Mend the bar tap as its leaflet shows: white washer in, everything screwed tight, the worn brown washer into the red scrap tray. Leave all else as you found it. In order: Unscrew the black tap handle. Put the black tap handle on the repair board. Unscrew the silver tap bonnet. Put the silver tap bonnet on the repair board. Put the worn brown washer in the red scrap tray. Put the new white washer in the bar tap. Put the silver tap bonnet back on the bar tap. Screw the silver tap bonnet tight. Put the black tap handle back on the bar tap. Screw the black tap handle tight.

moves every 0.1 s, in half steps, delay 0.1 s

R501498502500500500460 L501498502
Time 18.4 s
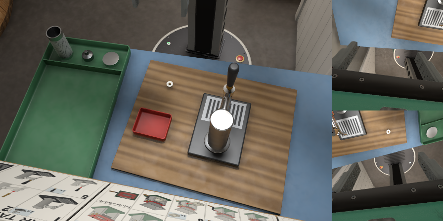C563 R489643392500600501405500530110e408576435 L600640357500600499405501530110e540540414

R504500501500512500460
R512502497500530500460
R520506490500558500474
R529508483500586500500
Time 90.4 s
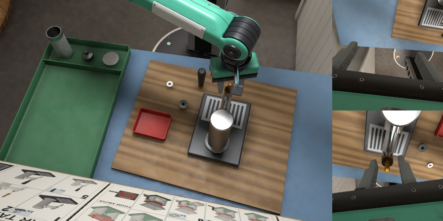C563 R534694364500600500401500489038e457621415 L600640357500600499405500530110e540540414

hold
R499498502
R499498502498500501477
hold
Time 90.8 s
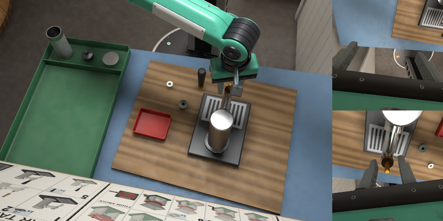C563 R534695364500600500401500489023e457621415 L600640357500600499405500530110e540540414

hold
hold
R499494502
R499480502500500500493
R499464502500500500504
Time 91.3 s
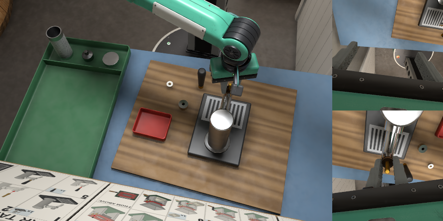C563 R534694364500600500401500489020e457620415 L600640357500600499405500530110e540540414

R499450504
R497444505
R494440502
R488444501
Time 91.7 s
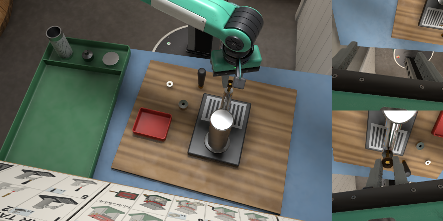C563 R533684364500600500401500489020e455614414 L600640357500600499405500530110e540540414

R471456500
R448474498
R422490497
R403498497
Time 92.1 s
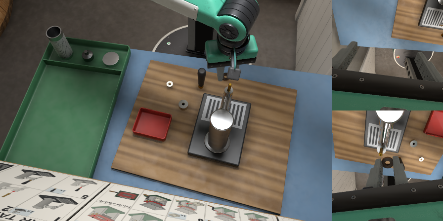C563 R526677363500600500401500489020e446611415 L601640357500600499405500530110e540540414

R393502495
R390504494
R392506494
R395508495
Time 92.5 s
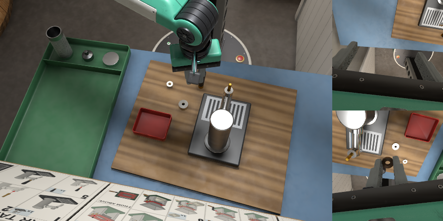C563 R504677361500600500401500489020e428611419 L600640357500600499405500530110e540540414

R396518494
R401534495
R413556496
R432576497
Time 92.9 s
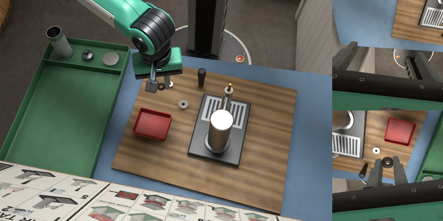C563 R483683360500600500401500489020e416614424 L600640357500600499405500530110e540540414

R458592498
R479600498
R492604500
R499606502
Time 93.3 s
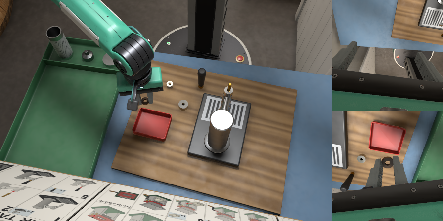C563 R475703359500600500401500489020e415625426 L600640357500600499405500530110e540540414

R501602502
R499594502
R499572502
R501548502
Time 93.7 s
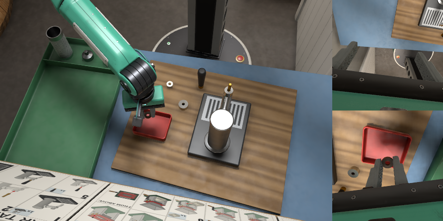C563 R475724359500600500401500489020e420636427 L600640357500600499405500530110e540540414

R501524502
hold
hold
hold
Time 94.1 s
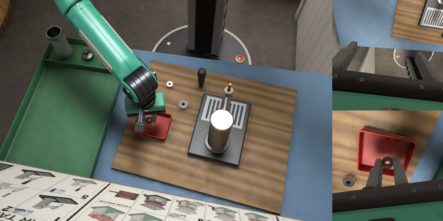C563 R475729359500600500401500489020e421638427 L600640357500600499405500530110e540540414

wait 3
R501496504
hold
R501498502
hold
R501500502
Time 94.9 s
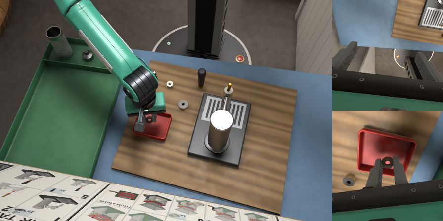C563 R475729359500600500401500489020e422638427 L600640357500600499405500530110e540540414

R499512502
R499524502
R499536504
R501538504
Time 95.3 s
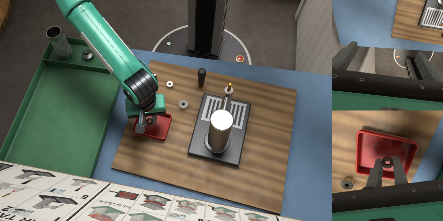C563 R475733359500600500401500489020e423640427 L600640357500600499405500530110e540540414

R501530502
R501518502
R499508502
R499500502500500500514
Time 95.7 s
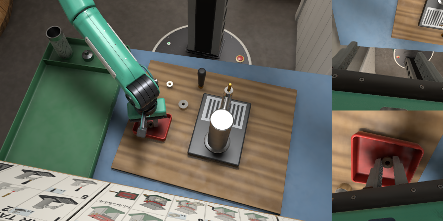C563 R475738359500600500401500489020e425643427 L600640357500600499405500530110e540540414

hold
hold
R501498502
R501496502
R501482502
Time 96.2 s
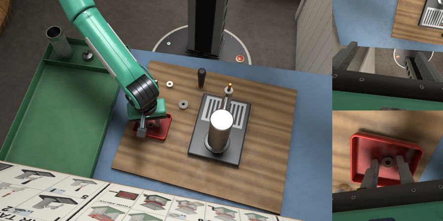C563 R475738359500600500401500489034e425643427 L600640357500600499405500530110e540540414

R501462504
R504438513
R509430531500500500510
R521454558
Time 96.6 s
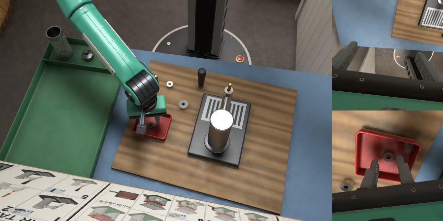C563 R476729360500600500401500489034e420637427 L600640357500600499405500530110e540540414

R533488586
R539510599
R539516599
R536518596
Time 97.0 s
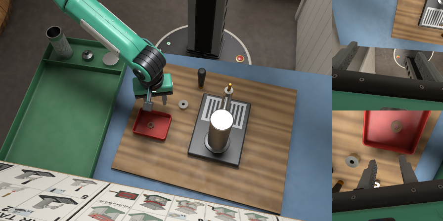C563 R482727377500600500401500489044e413637430 L600640357500600499405500530110e540540414

R534514588
R526510569
R518506549
R510504526
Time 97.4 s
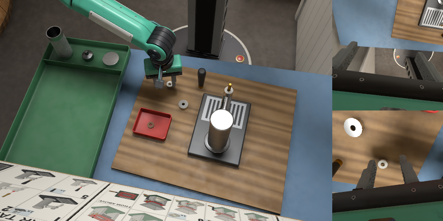C563 R488730394500600500401500489044e411639432 L600640357500600499405500530110e540540414

hold
hold
R501498502
R501498504500500500496
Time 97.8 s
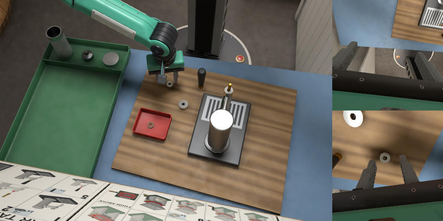C563 R489731396500600500401500489044e411639433 L600640357500600499405500530110e540540414

R506506507
R509518510
R509530508
R504534505
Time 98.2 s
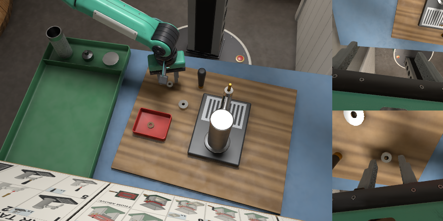C563 R490733397500600500401500489040e413642432 L600640357500600499405500530110e540540414

R501528502
R499518502498500501497
R501506502498500501497
hold
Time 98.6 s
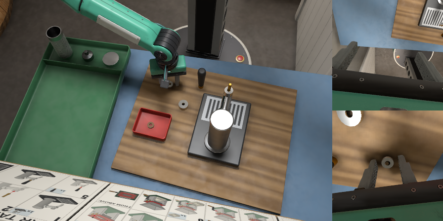C563 R490739397499600500401499489037e414644433 L600640357500600499405500530110e540540414

hold
R499498502499500498496
hold
R499500502500500500496
